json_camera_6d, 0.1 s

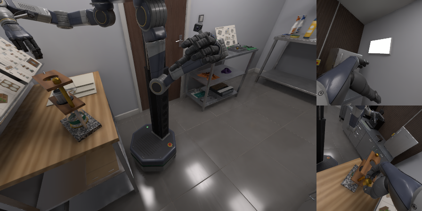R -608 -249 611, 7 80 60, 80 31 -51, 18, tips 16 29 124, 24 62 125, 6 62 125, -11 43 56, -22 42 51. L 53 -118 310, -84 52 -17, -14 9 99, 96, tips 15 12 123, 21 -106 124, 4 -106 125, -13 -107 122, -28 -104 102. Base. Camera 1385, -5 -78 -62
{"right": {"position": [-0.608, -0.249, 0.611], "rotation": [0.592, -0.512, 0.622, 0.803, 0.312, -0.507], "gripper": 0.018, "thumb": [0.016, 0.029, 0.124], "index": [0.024, 0.062, 0.125], "middle": [0.006, 0.062, 0.125], "ring": [-0.011, 0.043, 0.056], "little": [-0.022, 0.042, 0.051]}, "left": {"position": [0.053, -0.118, 0.310], "rotation": [-0.526, -0.851, -0.001, -0.141, 0.086, 0.986], "gripper": 0.096, "thumb": [0.015, 0.012, 0.123], "index": [0.021, -0.106, 0.124], "middle": [0.004, -0.106, 0.125], "ring": [-0.013, -0.107, 0.122], "little": [-0.028, -0.104, 0.102]}, "base": [0.000, 0.000, 0.000]}

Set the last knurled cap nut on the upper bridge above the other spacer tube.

{"right": {"position": [-0.577, -0.224, 0.582], "rotation": [0.489, -0.550, 0.677, 0.869, 0.239, -0.434], "gripper": 0.003, "thumb": [0.018, 0.047, 0.119], "index": [0.022, 0.052, 0.122], "middle": [0.006, 0.054, 0.122], "ring": [-0.011, 0.043, 0.056], "little": [-0.021, 0.041, 0.052]}, "left": {"position": [0.053, -0.118, 0.311], "rotation": [-0.526, -0.850, 0.000, -0.140, 0.086, 0.986], "gripper": 0.096, "thumb": [0.015, 0.012, 0.123], "index": [0.021, -0.106, 0.124], "middle": [0.004, -0.106, 0.125], "ring": [-0.013, -0.107, 0.122], "little": [-0.028, -0.104, 0.102]}, "base": [0.000, 0.000, 0.000]}
